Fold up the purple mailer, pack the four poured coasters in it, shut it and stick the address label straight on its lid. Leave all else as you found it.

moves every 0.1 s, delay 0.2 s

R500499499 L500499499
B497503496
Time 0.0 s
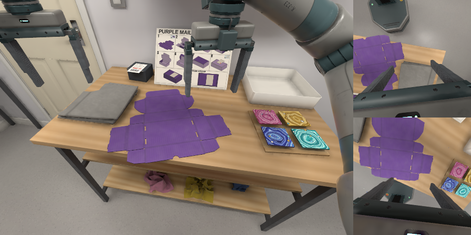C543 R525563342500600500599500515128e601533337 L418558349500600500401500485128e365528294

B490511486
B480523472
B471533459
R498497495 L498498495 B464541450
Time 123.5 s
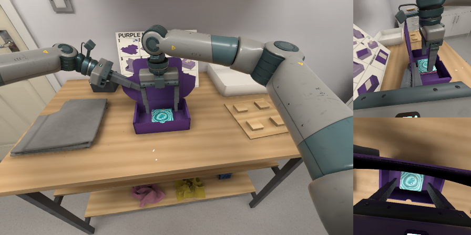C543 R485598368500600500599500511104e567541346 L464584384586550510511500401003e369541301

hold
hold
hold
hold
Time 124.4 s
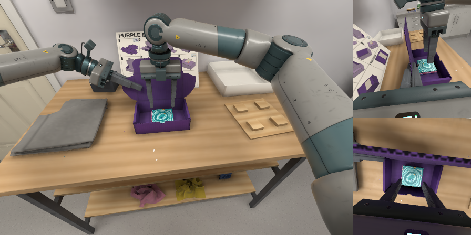C543 R488594367493600500600507506064e577541345 L465584384586550509511500401003e369541301

R532491488497517521500
R533490491494517519500
R534490495490517517500
R533491500486517515500e548517478
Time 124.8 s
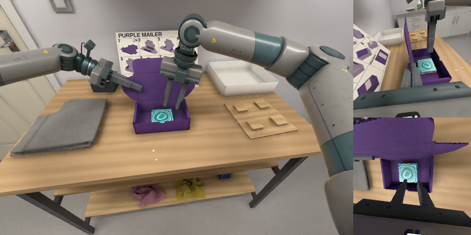C543 R497592363471596503595529489035e599547339 L464584384586550509511500401003e369541301

R533491503482516513500e539513480
R531492506480516511500
R531492507479515509500
R530491508479515509500
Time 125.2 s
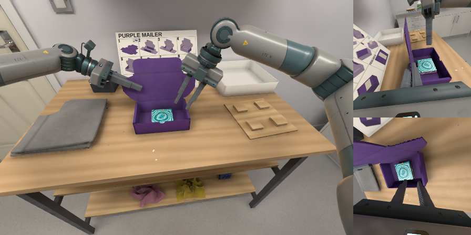C543 R507589363456590496586540467035e613552333 L464584385586550509511500401003e369541302

R530491508479514509500
R530491508479514509500
R530491508479514509500
R529490509478515509500
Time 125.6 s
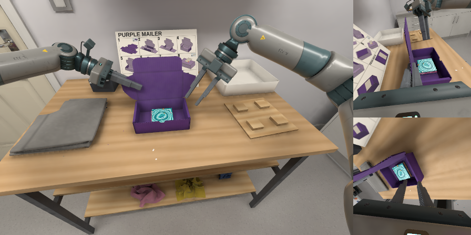C543 R517586366446583484575538446035e620554328 L464583385586550509511500401003e369541301

R528490510479515509500
R526490513479515509500
R523491517480515509500
R517492523480516510500
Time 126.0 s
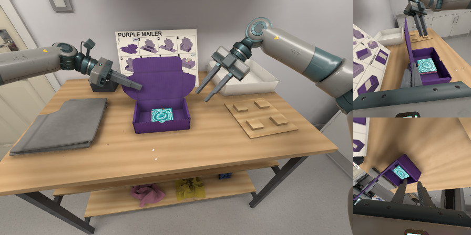C543 R526583369435572476561530427035e625558324 L464583385586550509511500401003e369541301

R510493530481517510500
R501495538483518511500
R494496546484518511500e483510512
R489497551485519511500e480510513
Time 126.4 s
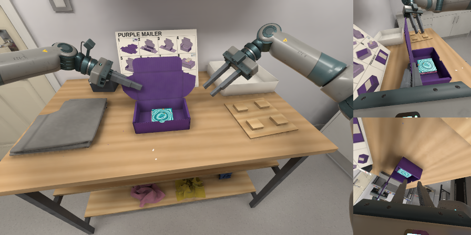C543 R531581376424559474545519413035e625561324 L464583385586550509511500401003e369541302

R486497554486520512500e477510516
R481497551486519511500
R475498545488518510500
R464498528491513507500
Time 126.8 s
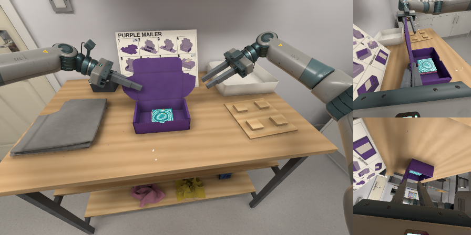C543 R528581392413546481525508403035e619565328 L464584385586550509511500401003e369541301

R457498510
R465498490
R479499476
R490499469
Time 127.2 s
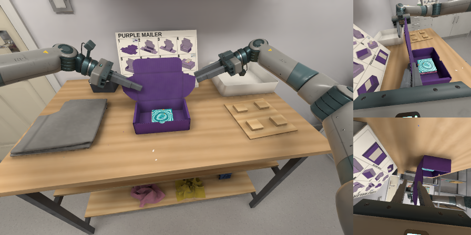C543 R518581401408538488512499401035e614568331 L464584384586550509511500401003e369541301

R491498467
R483498471
R474498476
R466499483
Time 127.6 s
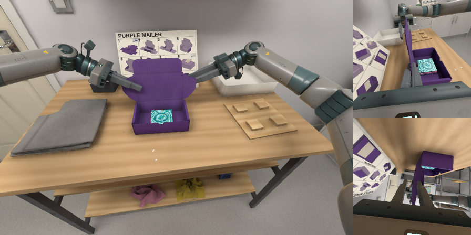C543 R514581393408538490511500401035e620569327 L464584384586550508509500400003e369542302

R461499490e484499511
R458499494
R457499496
R465499497
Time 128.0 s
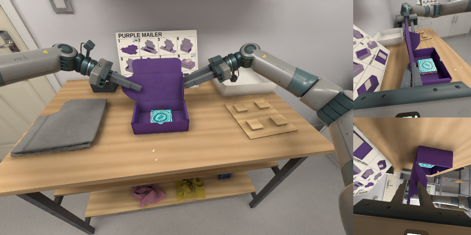C543 R505581388408538490511500401035e618569329 L464584384586550508510500400003e369541302

hold
hold
R497499499
hold
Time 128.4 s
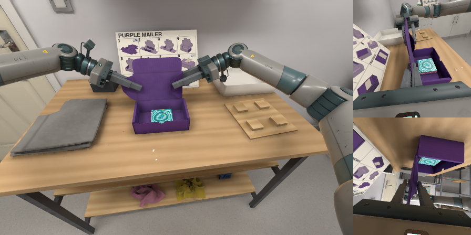C543 R495581387408538489512499401036e613568332 L464584385586550509511499401003e369541301

hold
hold
hold
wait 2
R499498499
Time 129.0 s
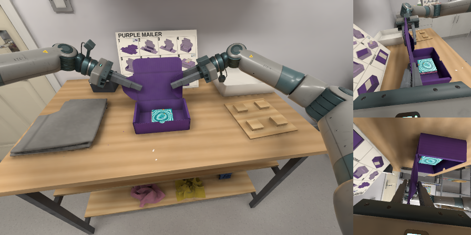C543 R495581387408537489511499401036e613568332 L464584385586550509511500401003e369541301

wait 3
R500499499
hold
hold
R500499499500500500464
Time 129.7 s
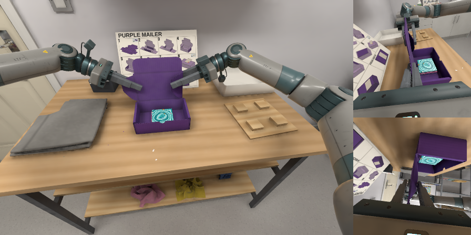C543 R494580387408537489511499401036e613568332 L464584385586550510511500401003e369541301

hold
hold
hold
hold
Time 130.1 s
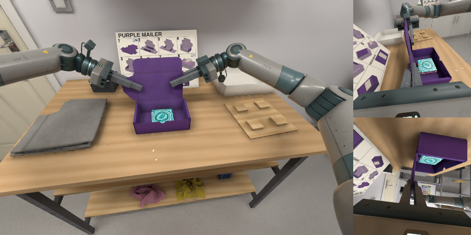C543 R494580387408537489512499401009e613568332 L464584384586550509511500401003e369541302

hold
L499499499501500500534
hold
R500499500501501500500
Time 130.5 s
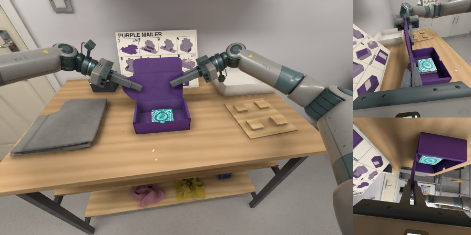C543 R494580387408537488512499401009e613568332 L464584384586550509511500401017e369541302

hold
L490497498500500499500
L472495496500500496500
L453493493501499493500
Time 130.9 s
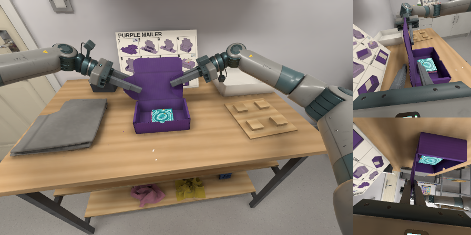C543 R494580387408537489512499401009e613568332 L464584384586550510511500401037e369541301

L441491492501499491500
L440491497501500490500e481519482
L446491507501500491500
L464494519
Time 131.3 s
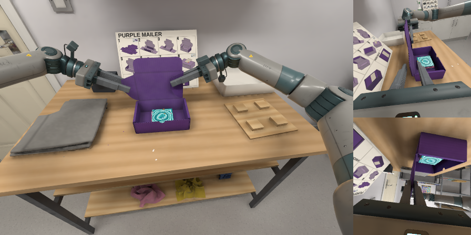C543 R495580388408537489511500401009e613568332 L449582383590543511512500401037e361546295

L487496529
L512498528500501498500
L531499521
L535499505
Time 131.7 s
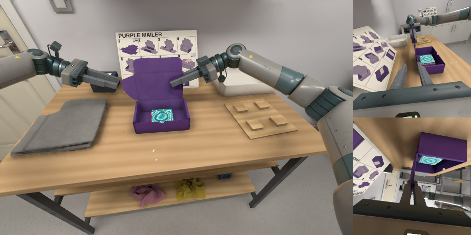C543 R495581388408537489511500401009e613569332 L441581390592538511511500401037e365549299

L527498488
L518498475
L514498470e483496483
L520498472e487496486
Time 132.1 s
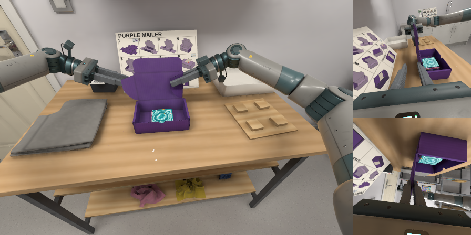C543 R495581387408537489512500401009e613568332 L450581390592537510511500401036e366550300

L527499479e496494495
L533499487e504498504
L537499495e512498512
L540499501500500500500
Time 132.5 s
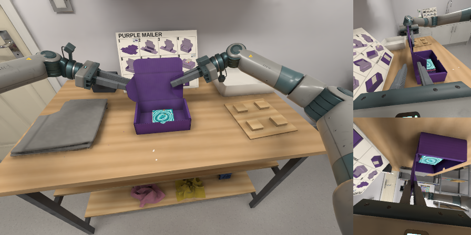C543 R495581387408537488513500401009e613569332 L456581383592537511512500401036e363548296

L544499505
L540499505
L527498504
L513499502
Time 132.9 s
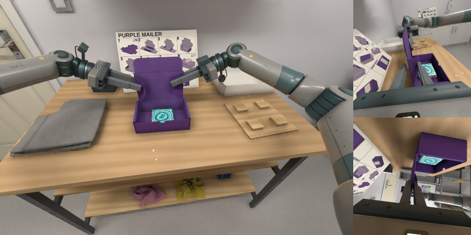C543 R495580388408537489511500401009e613568332 L468580384592537510511500401037e367547301

R499499498
hold
hold
hold
